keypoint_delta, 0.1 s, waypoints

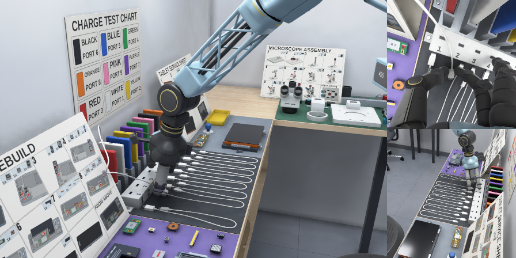R -93 525 924, -22 97 13, 0 -13 99, 9, tips 0 -17 174, 30 99 175, 0 16 177, -30 95 177. Base. Camera 574, 0 36 93, 100 -1 0

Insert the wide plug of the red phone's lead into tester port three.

R522475500467489514469491495t500522490i500499500m500465481r500500500 B500500500
